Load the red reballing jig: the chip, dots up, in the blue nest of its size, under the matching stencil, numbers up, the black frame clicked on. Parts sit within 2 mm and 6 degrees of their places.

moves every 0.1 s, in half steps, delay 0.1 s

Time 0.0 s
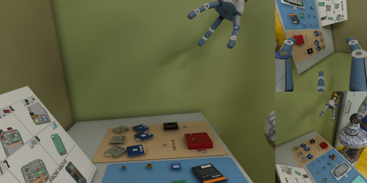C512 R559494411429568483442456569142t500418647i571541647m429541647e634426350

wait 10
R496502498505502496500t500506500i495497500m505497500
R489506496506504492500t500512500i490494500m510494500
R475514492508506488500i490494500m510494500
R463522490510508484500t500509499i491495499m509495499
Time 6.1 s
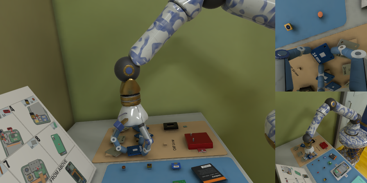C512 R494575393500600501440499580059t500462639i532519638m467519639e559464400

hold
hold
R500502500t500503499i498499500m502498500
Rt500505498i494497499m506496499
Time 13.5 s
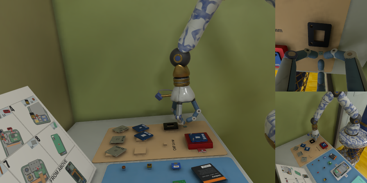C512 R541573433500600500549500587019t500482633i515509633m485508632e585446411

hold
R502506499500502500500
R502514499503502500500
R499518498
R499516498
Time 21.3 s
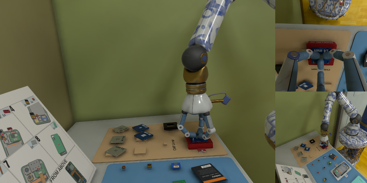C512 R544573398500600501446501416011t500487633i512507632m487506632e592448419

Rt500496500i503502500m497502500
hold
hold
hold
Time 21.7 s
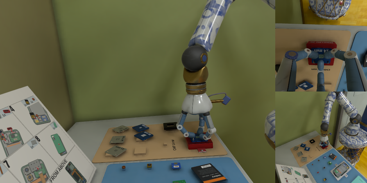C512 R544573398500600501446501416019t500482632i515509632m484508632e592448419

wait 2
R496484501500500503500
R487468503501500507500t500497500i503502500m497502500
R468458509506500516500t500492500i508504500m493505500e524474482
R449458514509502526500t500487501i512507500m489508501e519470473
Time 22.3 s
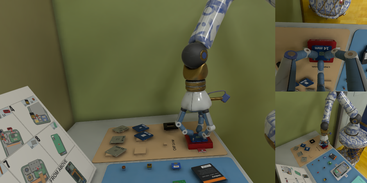C512 R542568398496600501446499416022t500481632i516509632m482509632e595445417

R430464519510502534500t500485505i515509506m486509507e507472468
R417472522511502535500m490506506e493482467
R407480526509502529500e477500482
R401484525505502522500m498501501e467516501
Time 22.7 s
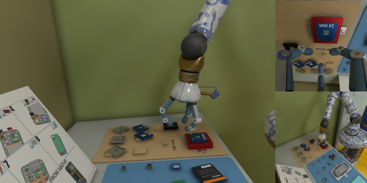C512 R526562403474596509446493416055t500465637i531518637m469518638e594442412

R398492528503502513500i501500501e459534519
R395498528501502507500
R397504529499502498500
R397508529495504491500
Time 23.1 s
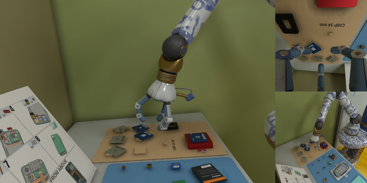C512 R505560409468594510445490417057t500464638i532519639m468518638e585452418

R400516527492504478500t500499501
R406522524489502468500
R420530520486500465500t500499501
R438536516489500468500
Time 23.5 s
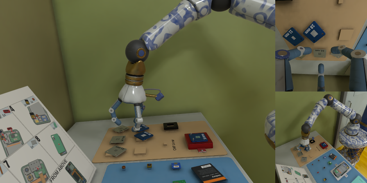C512 R487563414482598506442494419057t500464638i532518639m468518638e571468421

R462538508494502477500
R481534503498502488500
R494520502
R497506503500500500500
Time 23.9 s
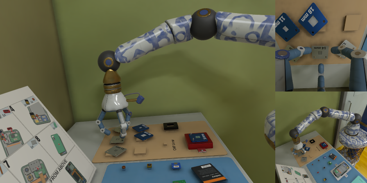C512 R478570416500600499441500419058t500463639i532518639m468518638e557487414

hold
hold
R503506500501500502500
R504514502
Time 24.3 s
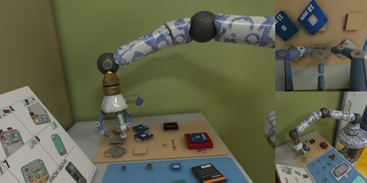C512 R478571416500600499441500419058t500463639i532518639m468518638e557487414

R503518503501502502500
R501516502
R500510500
R500508500
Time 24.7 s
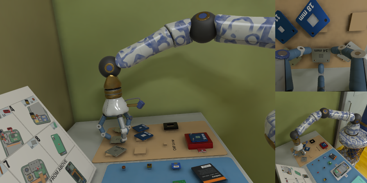C512 R478574416499600500440500420058t500463639i532518639m468518638e557488415

R500506500
R502506499
hold
hold
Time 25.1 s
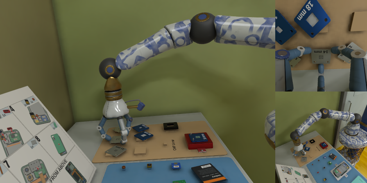C512 R478575416499600500440500420058t500463639i532519639m468518638e556488415

R500502500
hold
Rt500502500i498499500m502499500
Rt500505498i494497498m505497498
Rt500506498i493496498m507496498
R500500500m506497498
R500500500
Rt500503499m504498499
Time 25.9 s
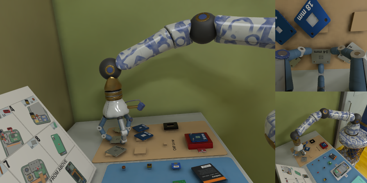C512 R478575416499600500440500420052t500466637i530518638m471517637e557488415

R502502499t500502499i496497499m504498499
Rt500503499i495497498m505497498e502504506
Rt500504498i495496497m506497497
hold
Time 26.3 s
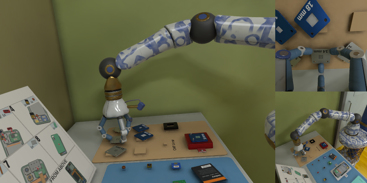C512 R478575416499600500440500420051t500466637i528517637m471516637e557488415

R500500500
R503490500501500502500
R509476498502500506500
R525462492506500516500
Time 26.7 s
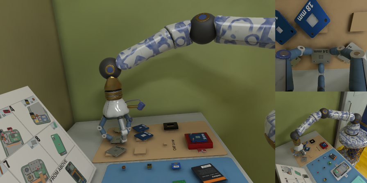C512 R479574416498600501440500420051t500466637i529517637m472517637e558486416

R545456488508500525500
R570458483511498532500
R586464478512498537500i495497497e596378506
R599474472509498529500m505497497e588388484
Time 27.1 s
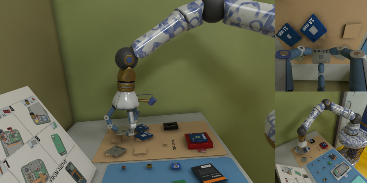C512 R489565414479597508442494419051t500466637i529517637m472517637e575462420

R604482468505498519500e574404467
R605488470e560424463
R605494470500498497500e554442468
R605498470497498490500
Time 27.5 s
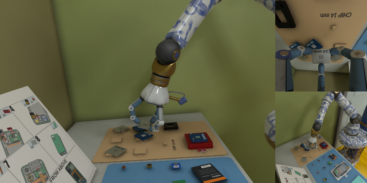C512 R510561408466593512443490418051t500466636i529517636m472517636e589445413

R603502471494500484500
R598508473491500474500
R590514474489498465500
R579520476489498462500
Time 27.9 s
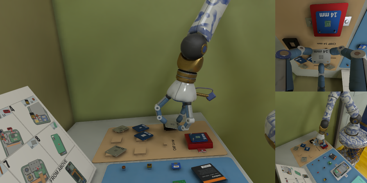C512 R529562402475596509443493419051t500466636i529517636m472517636e596440410

R566522479489498465500e496530542
R545526486490498472500e488532539
R525526492493498482500e483528527
R510518497
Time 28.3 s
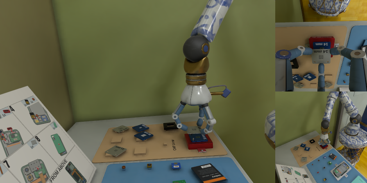C512 R544567398499600501443500418051t500466636i529517636m472517636e595445418

R503506497499500496500
hold
hold
R500500500
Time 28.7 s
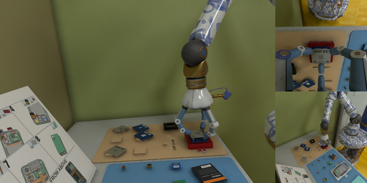C512 R545569398502600500443501418051t500466636i529517636m472517636e595446419

R500502500501500502500
R500506500
R500506500501502502500
R500506500
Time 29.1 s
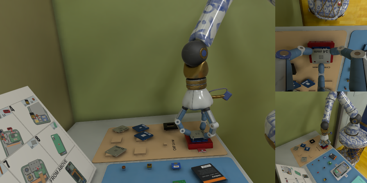C512 R545569398501600501443501418051t500466636i529517636m472517636e594446418

R500506500
R500506500
R500504500
R500504500
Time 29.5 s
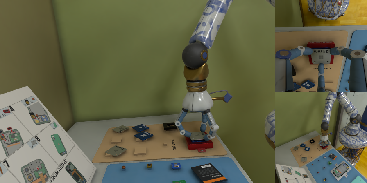C512 R545571398501600501442501419051t500466636i529517636m472517636e593447418

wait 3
Rt500504498i495497498m504497498
Rt500501500i499499500m501499500
Rt500498502i502501503m497501503
Rt500496503i504502503m496502503
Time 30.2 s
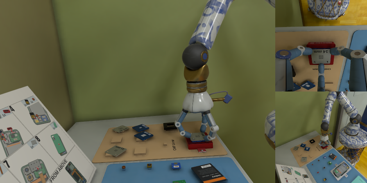C512 R545571398501600501442501419052t500466637i529517637m471517637e593447418

Ri505502503m495502503
Ri505502503
Ri505502503m499500501
Ri505503503
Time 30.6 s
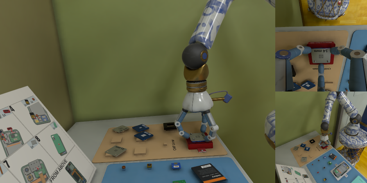C512 R544571398501600501442501419058t500462639i530518638m467519639e593447418

Ri506503503
hold
Ri507503503
Ri500500499
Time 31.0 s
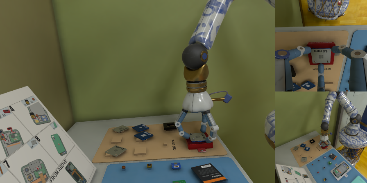C512 R545571398501600501442501419061t500462639i535520641m467519640e593447419

hold
R498492501501500502500
R498476504501502504500i499500500
R494462515502506509500t500502500i497498500m502499500
R487454532506512516500t500505499i492496498m506496498
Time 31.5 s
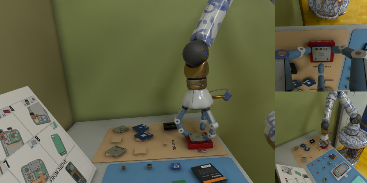C512 R544567399498600502440500420060t500462639i534519640m468519640e597444417

R479456549508520525500t500502500i497498499m502499499
R472464563510524531500t500505499i493496498m506497498
R465476574509528526500t500498500i503502500m497502500
R460488580504530515500i503502500
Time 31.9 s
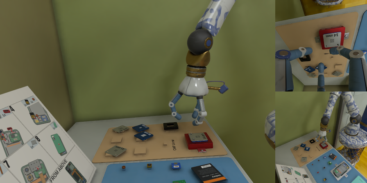C512 R538559411480598510429493430049t500467639i528516638m472516638e604437411

R457500583497530500500e490536550
R457512580487528485500m498501500e476562577
R463524571482526476500e463576578
R469534557482524476500
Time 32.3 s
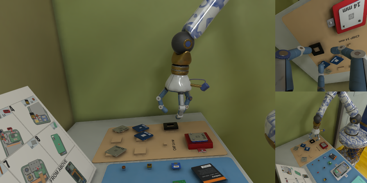C512 R530561426487599507417493445057t500464639i531518638m468518639e601444420

R480538538487518482500
R488536520494510490500
R496526508499506496500
hold
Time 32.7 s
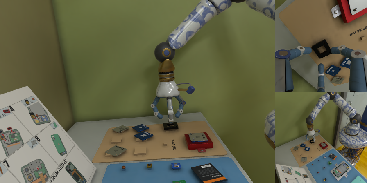C512 R527568433500600500411500455057t500464639i532518638m468518638e594458430

hold
hold
hold
R500508500
R502514499
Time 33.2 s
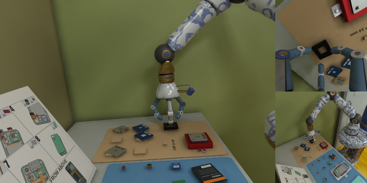C512 R527569433500600500410500456057t500464639i532518638m468518638e592459430

R502516499
R501514502
R501512502
R500508500
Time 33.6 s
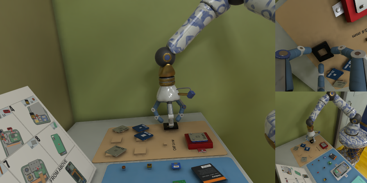C512 R527572433500600500410500456057t500464639i532518638m468518638e592460430

R499506498
R500506500
hold
hold
